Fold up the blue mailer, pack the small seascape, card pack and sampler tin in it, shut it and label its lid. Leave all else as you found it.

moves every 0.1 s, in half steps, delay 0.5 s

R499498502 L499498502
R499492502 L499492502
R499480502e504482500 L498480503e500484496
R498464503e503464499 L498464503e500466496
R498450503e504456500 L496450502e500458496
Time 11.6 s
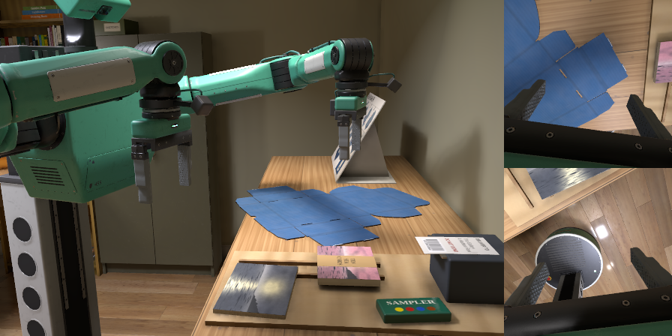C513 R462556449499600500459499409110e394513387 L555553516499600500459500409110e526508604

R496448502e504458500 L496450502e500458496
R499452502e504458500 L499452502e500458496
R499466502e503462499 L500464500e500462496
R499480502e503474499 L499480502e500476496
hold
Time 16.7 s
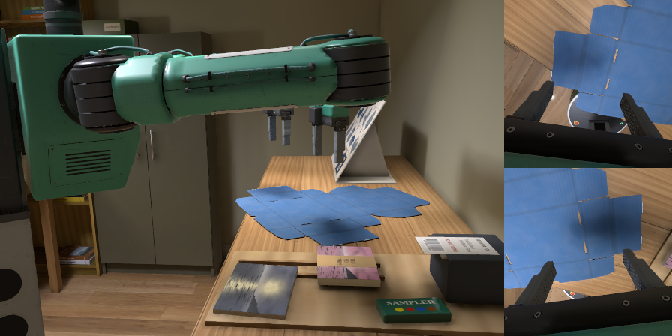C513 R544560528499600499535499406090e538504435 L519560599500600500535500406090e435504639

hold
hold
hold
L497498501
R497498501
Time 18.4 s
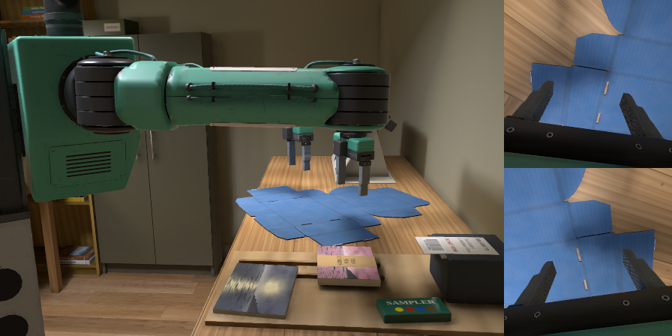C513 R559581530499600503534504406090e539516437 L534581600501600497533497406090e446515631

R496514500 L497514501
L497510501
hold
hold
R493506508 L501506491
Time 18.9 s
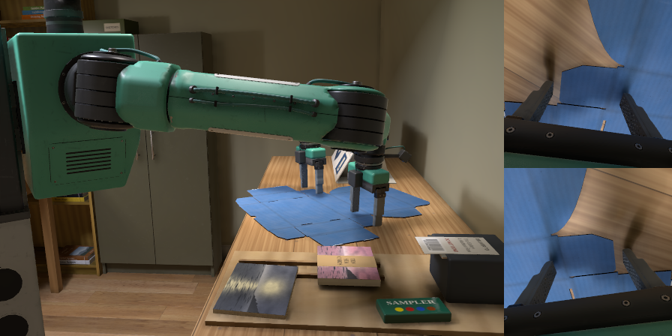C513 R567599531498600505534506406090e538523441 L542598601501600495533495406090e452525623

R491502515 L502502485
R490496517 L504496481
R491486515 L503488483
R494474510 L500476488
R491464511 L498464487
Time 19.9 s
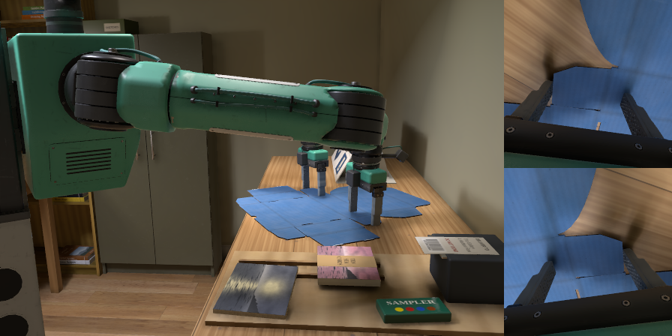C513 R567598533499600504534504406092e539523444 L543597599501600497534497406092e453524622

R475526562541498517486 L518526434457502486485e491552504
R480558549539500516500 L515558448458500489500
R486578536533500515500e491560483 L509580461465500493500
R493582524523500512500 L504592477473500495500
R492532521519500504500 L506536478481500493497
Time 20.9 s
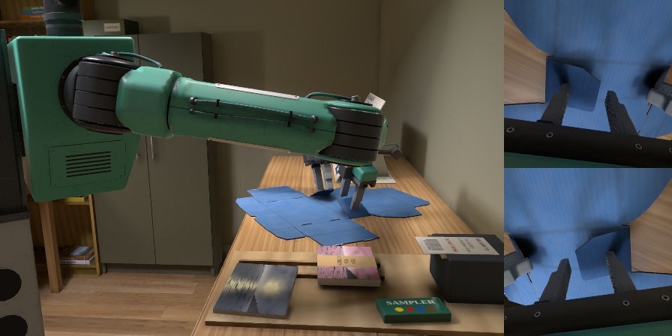C513 R561595551486592536531539413048e538530444 L550594581512593464531462413048e452531621

R503450444465500488518 L471448545533500510514e509438505
R476472435469500489500 L446470540532500512500e488448521
R445496432477500491503 L419492526524500510500
R424512436484500495500 L402508509515500506500
R412514441490500497500 L395512496510500503505
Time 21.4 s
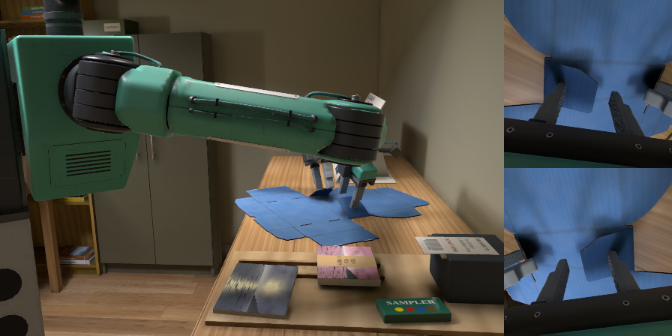C513 R560590550488593535531537412064e538527443 L549590581513593465531463412068e452530622

R408518443494500499500 L394516491506500501500e444498548
R410518444494500499505 L393518488503500502500e444500543
R410520444494500499500 L393518488503500502500e444504539
R413524446496500500500 L397524490503500502503e447506534
R431538459496500500500 L416538489502500504500
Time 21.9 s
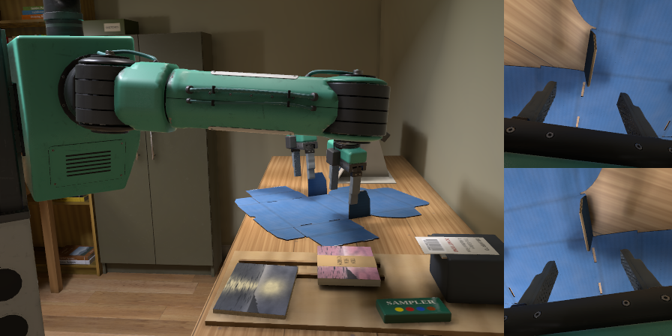C513 R551585533497599512533512407085e538519435 L533584589504599489533488406082e445519631

R453552474 L437552488
R476546490 L467546492497500501500
R492530498499500502500 L489530498494500499500
R497512501 L497514498
L498502499498500499500
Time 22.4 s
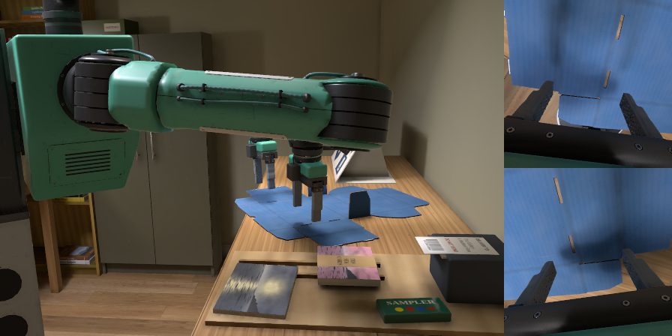C513 R527590518499600507534507406090e536520422 L504589586504600495533494406090e429518643

hold
hold
hold
hold
hold
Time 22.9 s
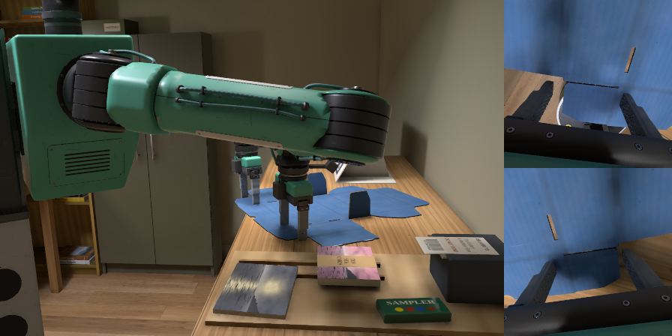C513 R521599514499600505533505406090e535524422 L496599585503600492533492406090e424524646

L499498497
hold
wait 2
R495504509 L501498491
R493502516 L503498483
R492494518 L505494484502500501500
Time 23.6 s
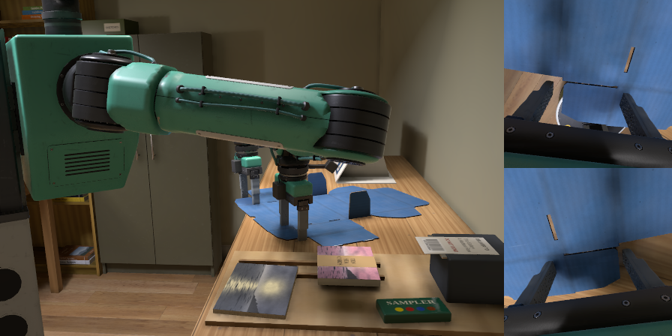C513 R521599514499600504534504406090e535524422 L496599584503600492533491406090e424524646

R493486516 L502486492503498502500
R494474510 L500476493503498502500
R494466510e504480505 L499466486502500501500
R492456518 L503456479
R487452530504500500485 L507454469498502499484
R483456541511500504500 L512460456489502496500
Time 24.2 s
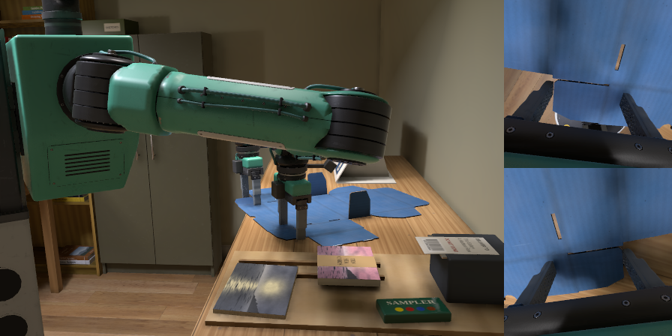C513 R520599516499600504534504406090e536524424 L497599582503600493533492406091e426524644

R478472557523498509475 L518476443476502493475e508506495
R483488553533500510500 L518490450467500490500
R482504545539500512491 L514504453462500486492
R483524536535500512500 L510524459466500487500
R489536531527500509500 L508538470476500490500
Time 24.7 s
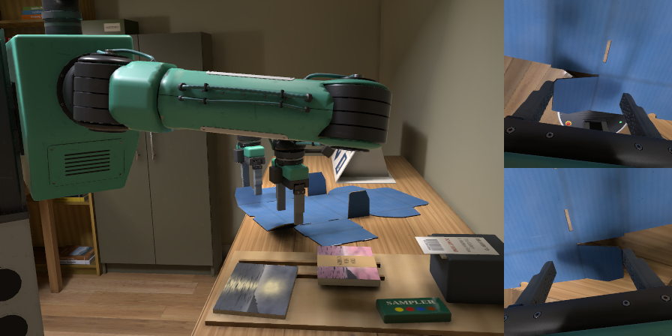C513 R519589519499600503533504406080e537519427 L498589580501600497534496406079e429519643

R492540525518500506500 L506540478482500494500
R495532516512500503500 L504532486489500496500
R496518507 L501516491
R497498498500500500505 L497498498501500498505
R501466487490500497500 L494468510510500503500
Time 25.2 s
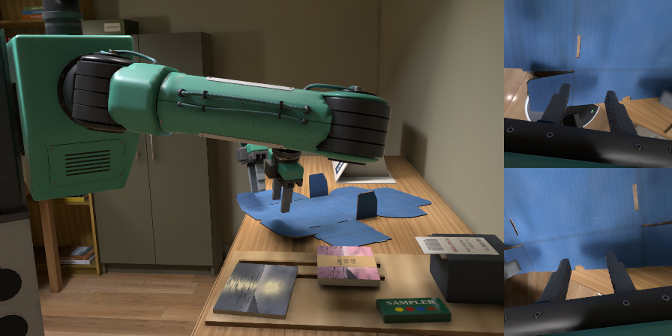C513 R514589532489594531532533411047e535526424 L502589566511594469532467411047e427527643

R507436472481500493523 L488438528519500507524e513442505
R515436455469500489500 L484436546531500511500
R525458445463500487514e511446516 L487460562537500513514
R557482450467500490500 L515484576533500510500
R587502459473500491503 L543504588525500508503
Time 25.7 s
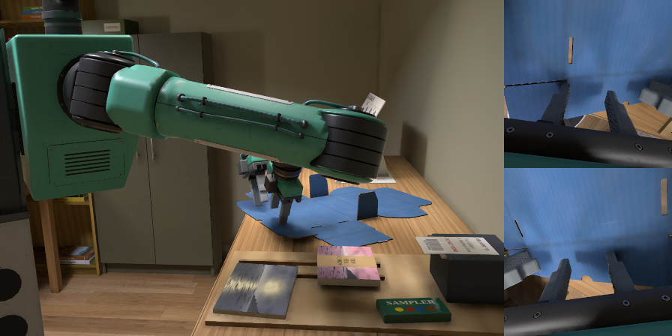C513 R513595535486591539531541414052e534529423 L503594563514592462531460414052e426531643

R596516457482500494500 L547516593516500507500
R592520447490500497500 L538518597510500503500
R581520434 L522520599504500500500e485500510
R567524430 L510524597
R549540445 L503540574
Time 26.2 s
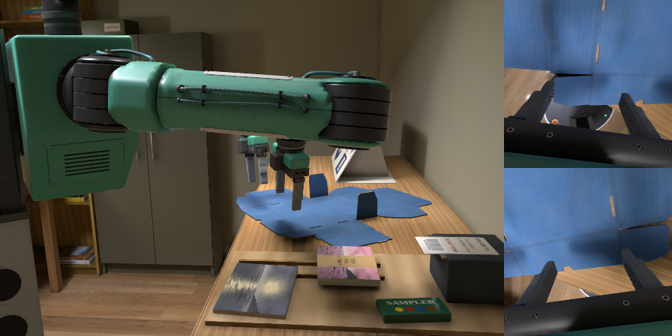C513 R521583525495599515533516407087e536519425 L503583577505599486533485407087e429518643

R531554467498500499500e494514490 L501554545
R514548485 L501548522
R502530497 L500530507
L497514498
R496508500
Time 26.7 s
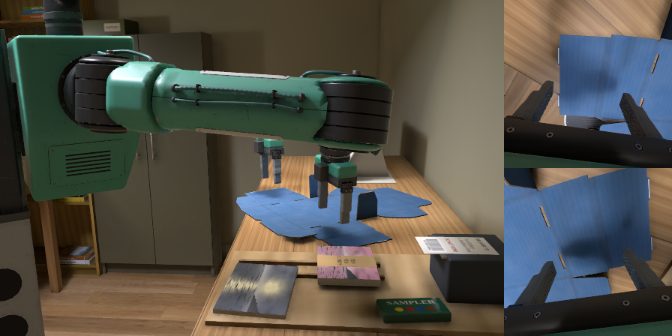C513 R545589509498600506534506406090e533519415 L512589604501600494533494406090e427518644

hold
hold
R494506510 L500504488
R490504520 L502504480
R489500522 L503502479
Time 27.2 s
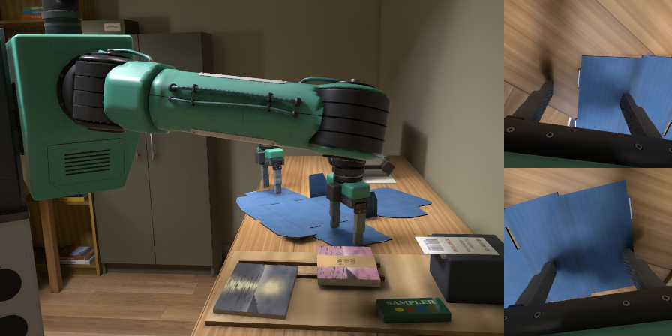C513 R550599505499600505534505406090e532521413 L512598610502600495533495406090e426523644

R490494517 L503502483
R491484511
R494472506504502500500
R496464507508500502500
R494458510514500504500
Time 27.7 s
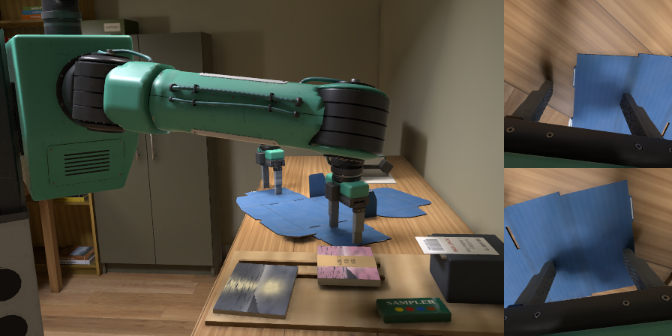C513 R549599506499600504534504406090e533521415 L513599609501600497533496406091e427523644

R492450518519500507500
R490446524525500508500
R486452536529500510500
R482462545527500509500
R479484555519500507500e509504524 L500502493
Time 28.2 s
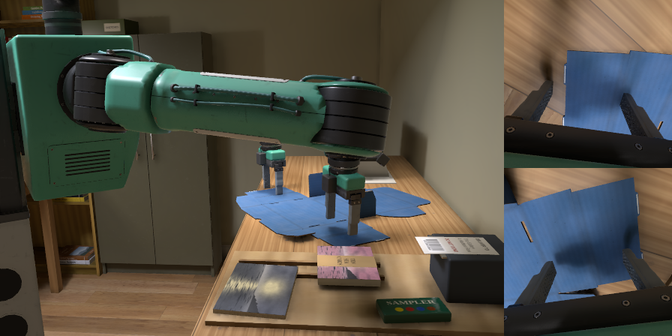C513 R548594509498600507534508406090e533520415 L513599608501600496534496406091e428523643

R478508557510500503500
R482530550500500500500
R485544537492500498500
R490552524490500497500
R496548511490500497500
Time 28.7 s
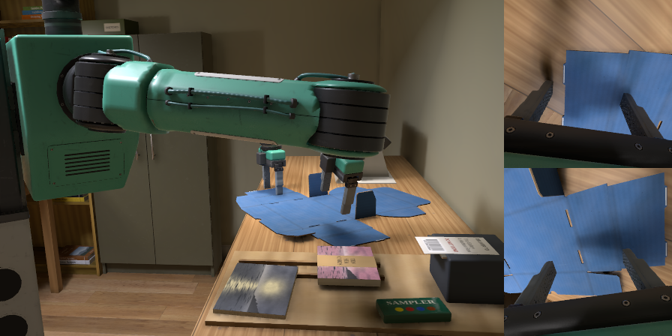C513 R545581518490595530532531410090e531520411 L513599608501600496533496406091e428523643

R496528502
R500504493497500498500
R508478470491500495500
R516468449484500493500
R514500453482500494500
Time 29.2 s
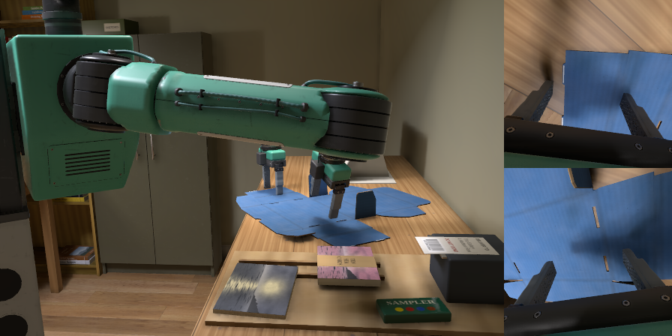C513 R541590530490595529532531410090e535523422 L513599608501600496534496406090e428523643

R507540472486500496500
R501542498
R494520515 L499500495
R494504515498500499500 L500494493
L500486488
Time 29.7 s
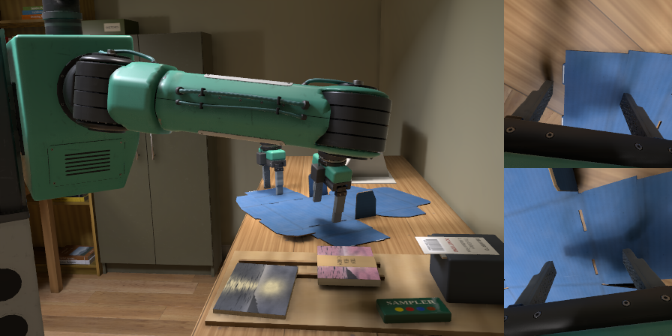C513 R543590524494598520533521408090e535521422 L513599608501600496534496406091e428523643

L500474488
L501464491495500497500
L503456488487500495500
L503454483482500494500e491488507
L501468487486500496500e492492505
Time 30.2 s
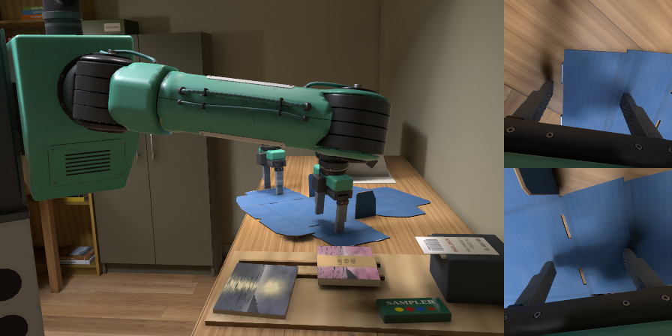C513 R543597523495599513533514407090e536524425 L513598607501600495533495406090e428523643

hold
L498498499500500500500
hold
hold
hold
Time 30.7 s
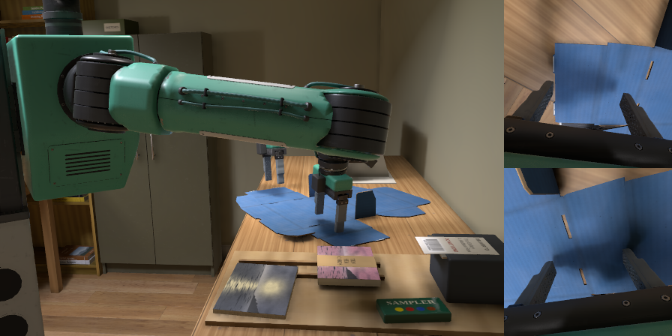C513 R543597523496599513533514407090e536524425 L514589604505599487533486407090e426520645

R497498498
L496500500
hold
hold
hold
R498498499 L507474481485500494500
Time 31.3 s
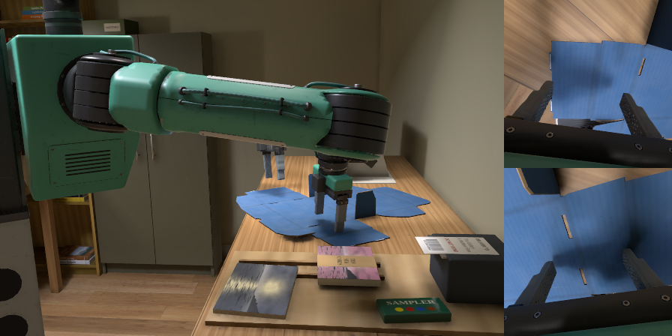C513 R543597523496599513533514407090e536524425 L515588603505599485533484407090e426520645

R499498497 L515454460471500490500
L517464447473500491500
L518486439481500493500
R500500500 L519514441492500498500
L515538451502500501500
R500494493 L510552467510500503500e536512475
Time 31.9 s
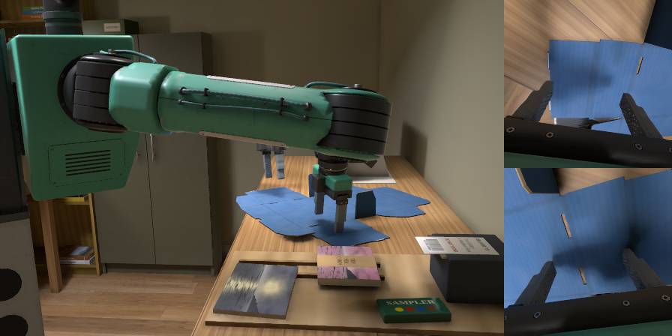C513 R543597523495599513533514407090e536524425 L515586601507598481533479408090e425520645

R502484485 L506550482512498503500e528508480
R504458477e498476480 L500534493509500501500e517508487
R507430472 L496512500504500500500
R504408477 L490476520504500500500
R497402486499500497476 L485444537506500501500
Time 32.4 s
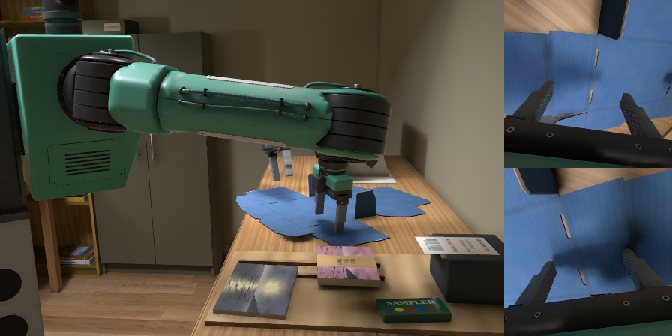C513 R543597523495599513533514407090e536524425 L520585587511594468532466411090e430525642

R472432493498500480500 L481420547510500503500
R446468496498502460468 L480414546514502504497
R425494502502504450500 L484430530519516500500
R414506507506504447489 L492452514525532494496
R408514513507502449500 L498474503527542490500e513466494
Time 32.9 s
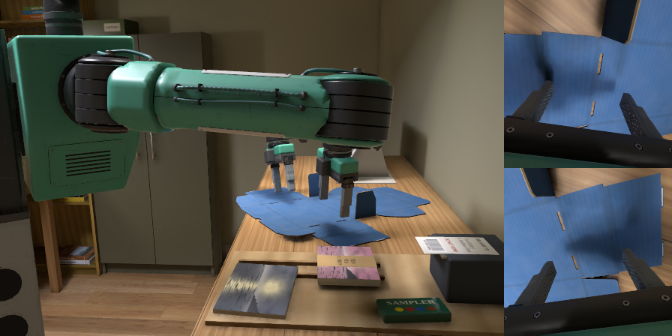C513 R545583517496599514533514407090e535517418 L521591586509596475533473409090e433525640

R410512514510502452497 L499486497525546489500e514472492
R436506511509502466500 L501492491522548490500e511484493
R466502506506502482500 L500494488520548493500e511490493
R486502501 L501494487517550494500e512488491
R495498497501500498500 L502494485517550494500
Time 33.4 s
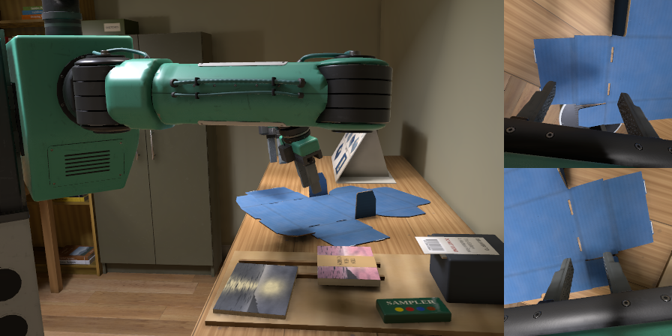C513 R528575517536592516534502406039e536513423 L517572596509599491517490402084e430511643

R498498499 L499498486516552496500
L500496484514552497504
L500500484513552498500
L500500484513552498500
L501500482513550498500e508494495
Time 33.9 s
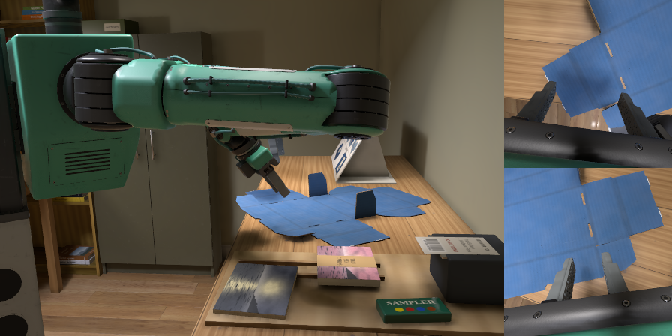C513 R516576519555581520534501406036e538517433 L518570593515599504475508404084e432507641

L501500482514550499504e508492495
L500500481514552499500e509492493
L500500484512548500500e505494496
L499498490507530500500
R498498499
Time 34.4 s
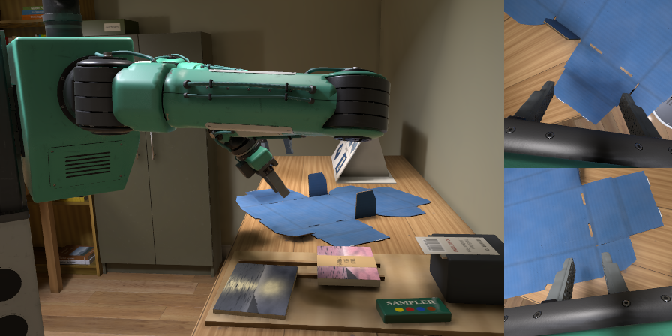C513 R516576519555581520534501406036e538517434 L519570589522597509432521430088e434506640

hold
hold
R506506494497498512510 L484502500491474504500
R513512487496496526519 L470508499482450510500
R514514485496494530500 L467510497481442512500
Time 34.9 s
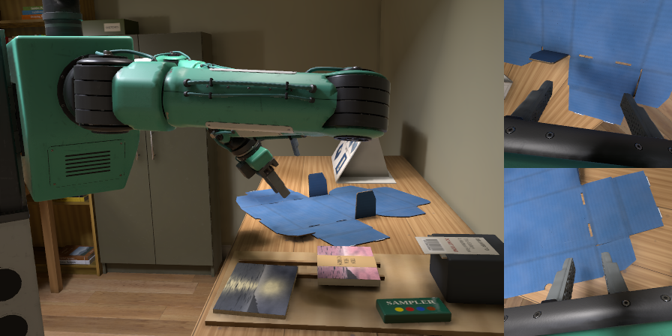C513 R516576519555581520534501406036e538517434 L519571585526596509410527467092e435504639

R514514485496494530510 L468508495481442512500
R514514485497494528500 L468508495481442512500e491512507
R513512487497494528510 L467510497481442512500
R513512487498494531500e488490465 L468512495482440510500
R514514485498494531509e489492468 L469514493482440510500
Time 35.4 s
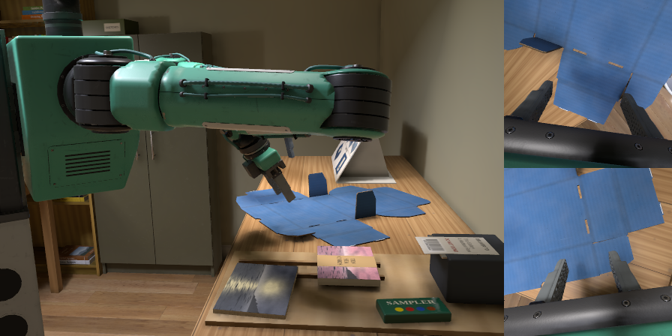C513 R518578517544588519535503407055e537517427 L515572585519598507419520444092e434505640

R514516485497494528500e491502476 L468516491483442509500
R513518487497494528506 L468520488483442509500
R511524490497494524500 L468526488484440507500
R507532492497496517500 L469534486487440506500e479520511
R502534497499498509500 L471544485490440506500e484526507
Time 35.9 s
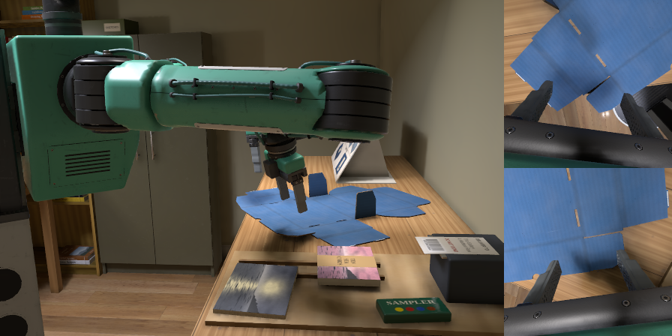C513 R522583513516597518539511408083e533515415 L507575583508600497462500407092e431509642

R500532500 L474552485491446504500e485534505
R498534499499500502500 L482562487493464503500
R496530502 L492562493497486501500
R496516507 L500538493500496500500
R496500511 L503508488
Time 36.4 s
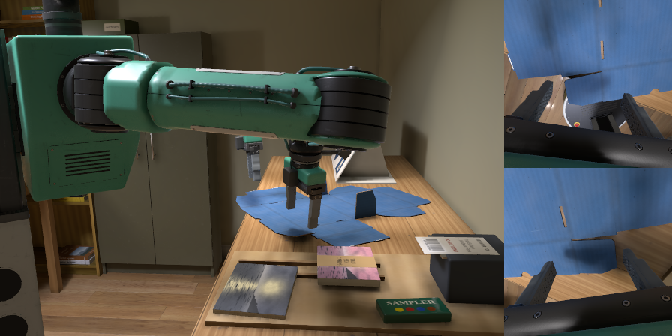C513 R525590510494599516540517410090e532517410 L499583580506599486519485403092e425515646

R492496514501500498500 L505496484
R491496511 L504496486
R493496508
L500496496498500499497
hold
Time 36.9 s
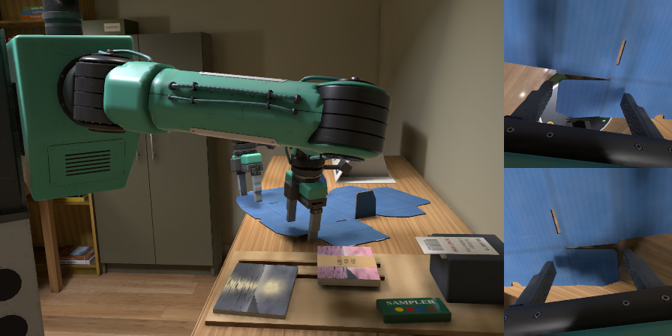C513 R525597511492599515540517410090e532520412 L497597577507598484541483410092e424524646

hold
hold
hold
R495486509 L501486491
R492472514 L504472486
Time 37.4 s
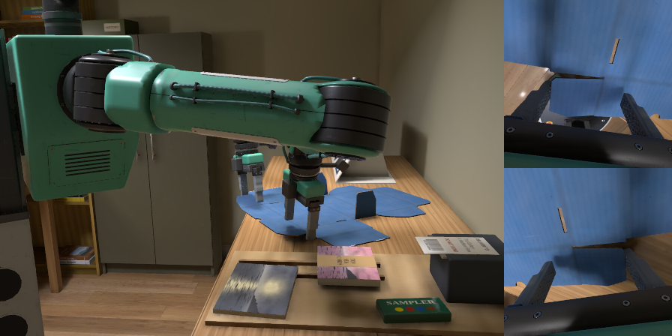C513 R524597513493599515540516410091e533521414 L497596575507599485541483410091e426524644

R487460522 L507462476
R483460529503500502481 L512460468497502498481
R481466540505500503500 L516466461495502497500e528486484
R481472544511500504460 L518474457489500496471
R479496548523500509500 L519494453478500489500
R476518548530500513494 L519518453470500487494
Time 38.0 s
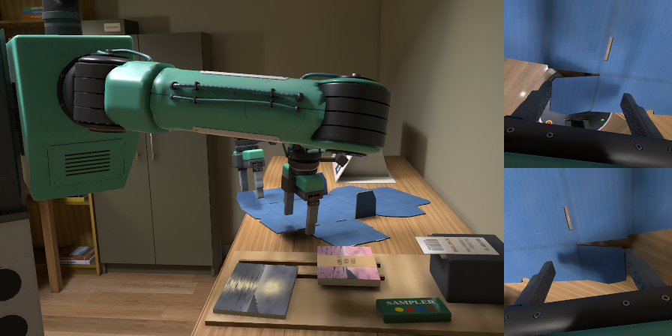C513 R524593514493599515540516410092e533519415 L498592574507599485541483410092e426523644

R480534537526500511500 L515534463474500489500
R487542525519500507500 L511542474482500492500
R494534515511500504500 L505534484490500494500
R496518507 L501518491495500497500
R497496501500500500500 L498496499500500500500
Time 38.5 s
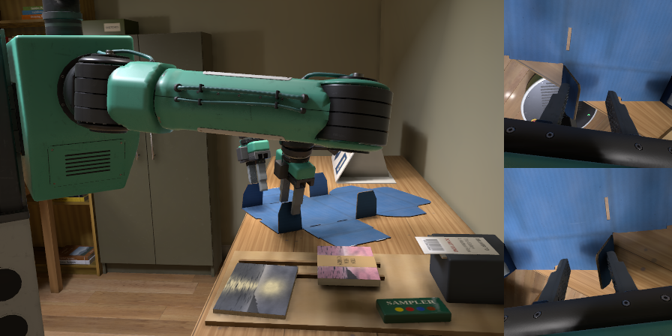C513 R519588526488596526539529412046e535519420 L503587563512596473539471413046e431522642

R501478494495500497514e505480508 L494478506505500503514
R509452477484500493500 L489452522515500506500
R515438463474500489531 L483438541526500511526e514432504
R533452452467500485500 L486452559534500513500
R556474449465500484508 L502474575535500516508
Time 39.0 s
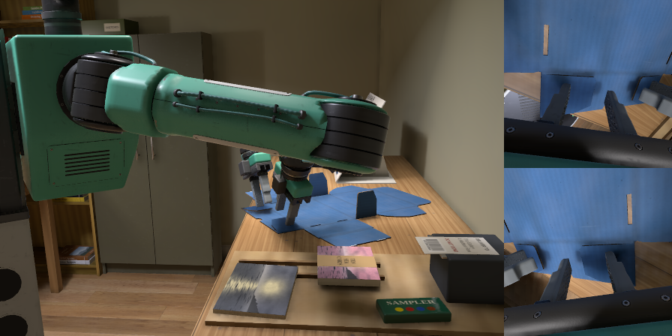C513 R517595531483591537537541417046e534527419 L506594558517591462537459417046e429532641

R581494462472500488500 L528496586527498514500
R597508474482500494500 L545508592518500508500
R598516465490500497500 L537518599510500503500e496498502
R589520448495500497500 L521520601504500500500e477504515
R581522434 L508522605503500499500e470506519
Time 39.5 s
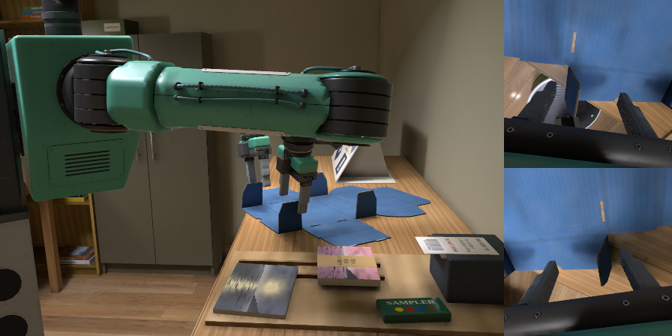C513 R525584520494599514540515410089e536516421 L504583571507599486540484410089e433517641

R571522435e486508464 L500522598
R542512460e492502482 L500512558
R514502488e499496497 L499502521
L497500501
hold
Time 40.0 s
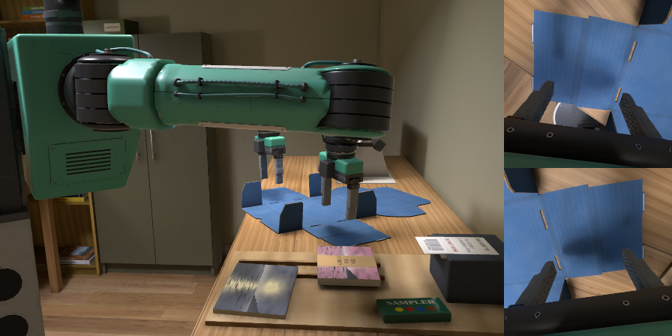C513 R549588510497600505540505409089e535515419 L512587595502600494541494409089e431516642

hold
hold
hold
R496498502
hold
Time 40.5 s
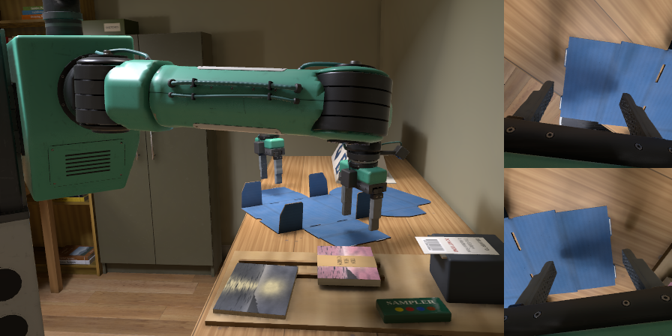C513 R557590503497600505540505409089e533515413 L512590606502600495541494409089e427517645

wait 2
R500526500501498498500 L497526501
R503552499 L496552500
R503548499 L498548499
R500526500 L500528500
R498510499 L497510498
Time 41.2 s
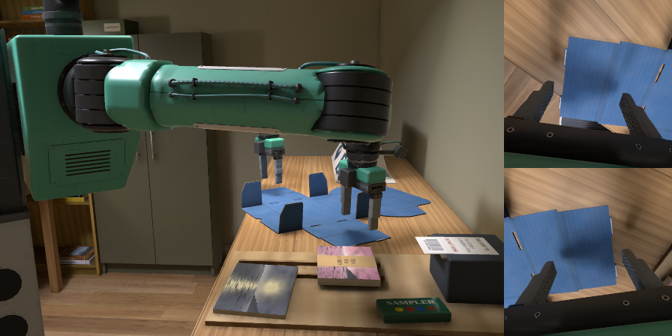C513 R557590504497600505540505409089e533515413 L512590606502600495541494409089e427517645

hold
hold
R494504506 L500504488
R490502513 L504504481
R487502518 L505502480
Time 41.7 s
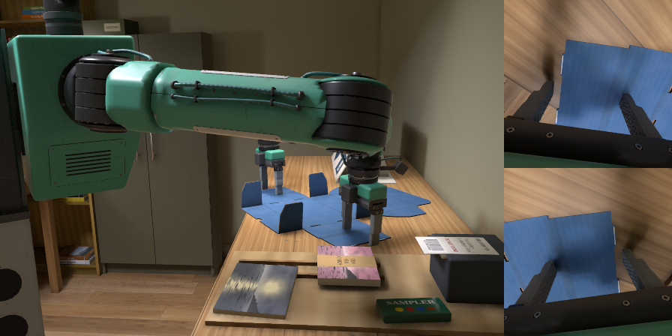C513 R558599504498600505541505409089e533519414 L512598606502600495541495409089e427521644

R488500521 L504502486
R490492517
R490482513
R489468514506500501500
R489458519510498503500
